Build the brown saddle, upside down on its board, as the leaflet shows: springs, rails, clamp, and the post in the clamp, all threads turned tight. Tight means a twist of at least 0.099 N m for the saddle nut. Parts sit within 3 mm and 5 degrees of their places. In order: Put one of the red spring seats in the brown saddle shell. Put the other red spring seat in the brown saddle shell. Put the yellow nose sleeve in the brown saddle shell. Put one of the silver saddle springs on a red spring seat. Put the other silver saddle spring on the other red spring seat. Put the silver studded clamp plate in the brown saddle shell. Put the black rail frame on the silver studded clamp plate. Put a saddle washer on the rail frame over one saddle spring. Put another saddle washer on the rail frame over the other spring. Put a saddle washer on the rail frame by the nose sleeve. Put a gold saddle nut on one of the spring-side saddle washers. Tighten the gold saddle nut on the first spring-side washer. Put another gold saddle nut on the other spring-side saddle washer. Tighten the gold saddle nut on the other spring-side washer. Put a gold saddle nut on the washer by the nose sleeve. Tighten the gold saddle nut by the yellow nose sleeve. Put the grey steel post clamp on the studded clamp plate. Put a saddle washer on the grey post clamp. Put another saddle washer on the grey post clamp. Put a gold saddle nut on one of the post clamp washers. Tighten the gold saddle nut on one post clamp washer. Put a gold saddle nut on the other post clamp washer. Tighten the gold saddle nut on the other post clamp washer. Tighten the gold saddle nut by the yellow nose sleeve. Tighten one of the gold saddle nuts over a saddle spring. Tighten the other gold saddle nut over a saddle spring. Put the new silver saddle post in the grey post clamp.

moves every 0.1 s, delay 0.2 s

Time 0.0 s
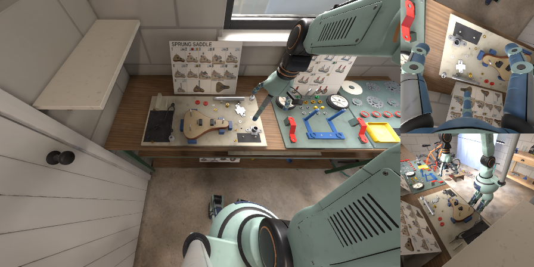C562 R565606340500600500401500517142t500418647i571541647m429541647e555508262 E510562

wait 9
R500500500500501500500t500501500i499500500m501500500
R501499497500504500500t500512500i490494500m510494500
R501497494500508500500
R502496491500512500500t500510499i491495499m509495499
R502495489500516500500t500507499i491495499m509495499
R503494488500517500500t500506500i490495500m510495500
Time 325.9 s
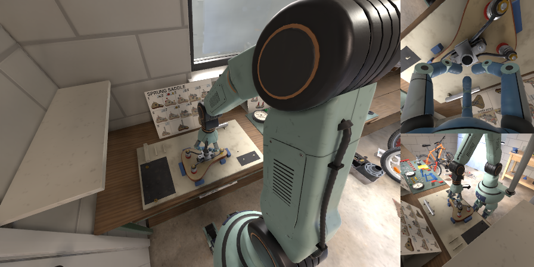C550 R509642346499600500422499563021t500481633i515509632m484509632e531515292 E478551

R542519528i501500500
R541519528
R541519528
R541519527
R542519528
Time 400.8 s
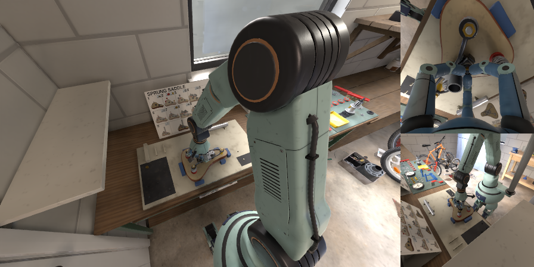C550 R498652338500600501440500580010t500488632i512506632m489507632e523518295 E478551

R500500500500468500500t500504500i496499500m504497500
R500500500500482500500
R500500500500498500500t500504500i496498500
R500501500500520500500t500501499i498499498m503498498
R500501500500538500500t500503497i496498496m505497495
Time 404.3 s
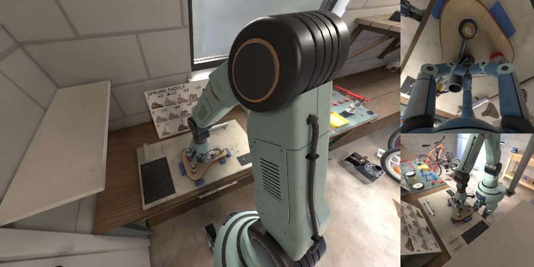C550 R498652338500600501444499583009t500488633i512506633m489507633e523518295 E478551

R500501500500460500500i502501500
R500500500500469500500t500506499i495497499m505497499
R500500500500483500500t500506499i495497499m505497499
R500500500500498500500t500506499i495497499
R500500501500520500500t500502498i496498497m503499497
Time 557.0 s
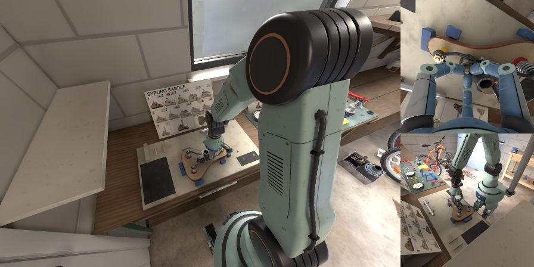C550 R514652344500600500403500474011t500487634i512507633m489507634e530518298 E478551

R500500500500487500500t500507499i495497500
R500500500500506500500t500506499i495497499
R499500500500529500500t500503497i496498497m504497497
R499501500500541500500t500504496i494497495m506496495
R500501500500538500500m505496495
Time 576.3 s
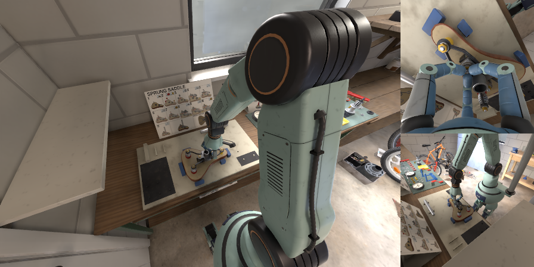C550 R514652344500600500420501441008t500488632i511506632m491506632e530518298 E478551

R500501500500515500500t500510494i486494489m511491490
R499501500500515500500i485493489m512491489
R499501500499514500500t500510493i484493487m513490488
R500501500499514500500
R500501500500514500500t500511492i483492486m514489487
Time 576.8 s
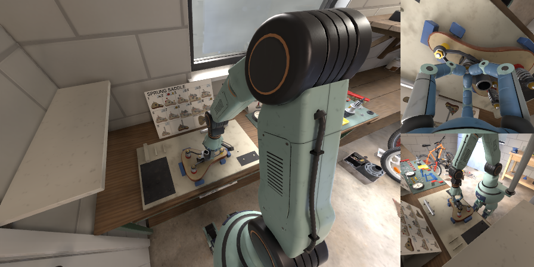C550 R514652344501600500407501463008t500488632i511506632m491506632e530518298 E478551

R499501500501515500500
R499501500500514500500t500512492i482492485m515489486
R499501500500513500500t500513491i481492484m515488485
R499501500500509500500
Ri481491483m516488484
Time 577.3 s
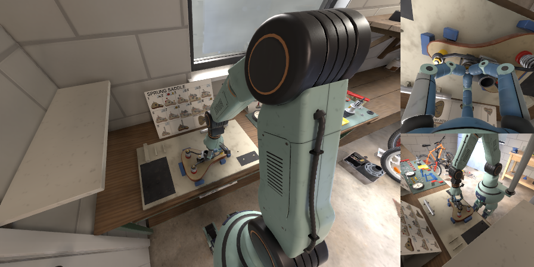C550 R514652345501600500401501488008t500488632i511506632m491506632e530518298 E478551

hold
hold
R500500500
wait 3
Rt500508495i487495491m510492491
R499501499500497500500t500501499i498499499m502498499
R499501499500482500500t500498500i501501500m499501500
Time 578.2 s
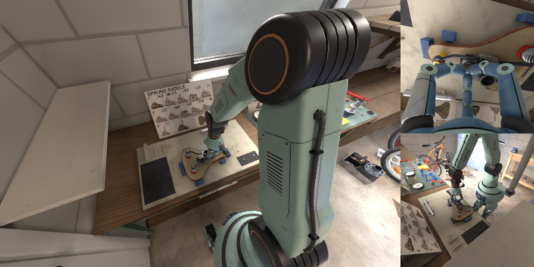C550 R514652345501600500400501496008t500488632i511506632m491506632e530518298 E478551

R500501500500467500500t500496500i503502500m497502500
R500501500500459500500t500497500
R500501500500461500500
R500500500500475500500m498501500
R500500500500492500500
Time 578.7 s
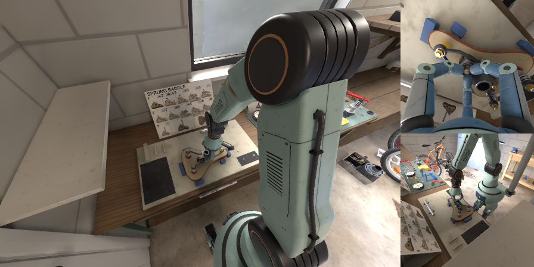C550 R514652344501600500414501449014t500485632i513507632m489507632e530518298 E478551

hold
Rt500505501i496498501m503498501
hold
Rt500505500i495498500
Rt500499499i500500499m504497500
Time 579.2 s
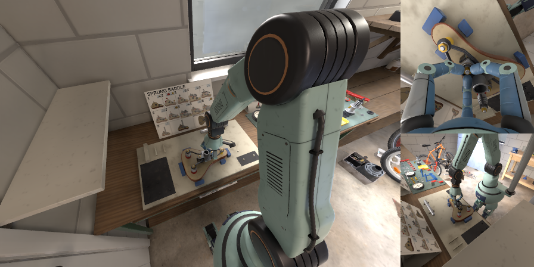C550 R514652344501600500422501437014t500485632i514507633m488508632e530518298 E478551

Rt500504497i494496495m505497496
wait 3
Rt500505497i493496496m505497496
hold
Rt500506496i492495495m506496495
hold
Rt500507496i491494494m508495494
Ri490494493
Rt500508495i489493493m509494493
hold
R500501500500506500500t500509494i488492491m510494491
R500501500500511500500t500510494m511493491
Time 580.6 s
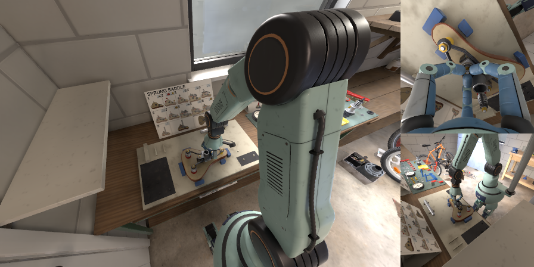C550 R514652344501600500422501438009t500487633i512507633m490506632e530518298 E478551

R500501500500513500500t500510493i487491490m512493490
R500501500500514500500t500511493i486491489
R500501500500515500500m513492489
R499501500500515500500t500512492i485490488m514492488
R499501500500514500500
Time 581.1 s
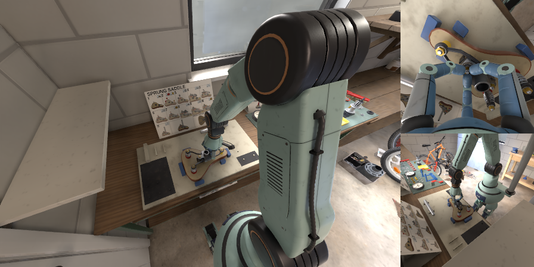C550 R514652344501600500412501453009t500487633i512507633m490506632e530518298 E478551

R500501500500514501500t500513491i484489487m515491487
R500501500500514501500
R499501500500514500500t500514490i483489485m516490485
R499501500500514500500
R499501500500514500500t500515489i482488484m517490484
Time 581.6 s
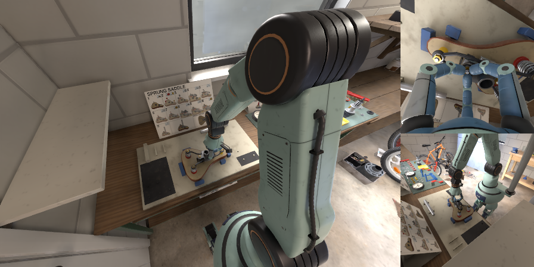C550 R514652345500600500402500478009t500487633i512507633m490506632e530518298 E478551

R499501499500509500500i481488483m518490484
hold
hold
R500500500
hold
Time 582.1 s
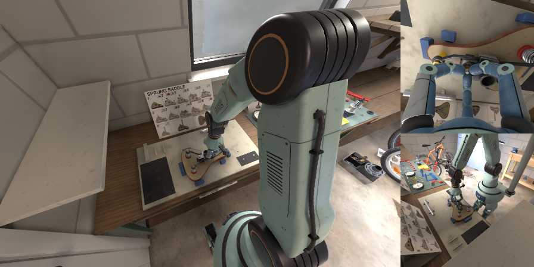C550 R514652344500600500400500496009t500488633i512507633m490506632e530518298 E478551

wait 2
Rt500513491i484489486m516491486
R499501499500497500500t500506497i493495495m507496495
R499501500500482500500t500499500i501500500m499500500
R499501500500467500500t500497500i503501500m498502500
R499501500500460500500t500496500i503502500m497502500
R500501500500460500500
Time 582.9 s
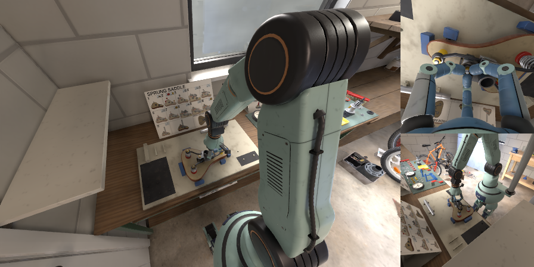C550 R514652345500600500402500478010t500487633i512507633m490506632e530518298 E478551

R500500500500475500500t500499500i501501500m498501500
R500500500500492500500
hold
Rt500506500i495497500m504498500
hold
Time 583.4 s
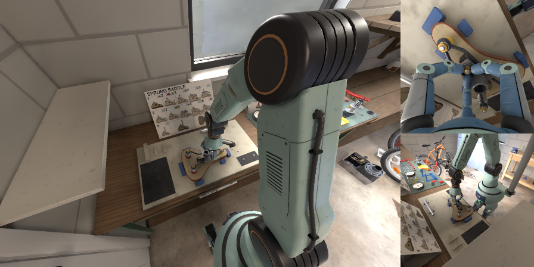C550 R514652345500600500422500437016t500484633i514508633m487508632e530519298 E478551

Rt500505500m504497500
Rt500500499i500500499m504497500
Rt500501498i498498498m501499499
Rt500507495i491494493m507496494
Rt500505497i493496496m504498496
Ri494497497
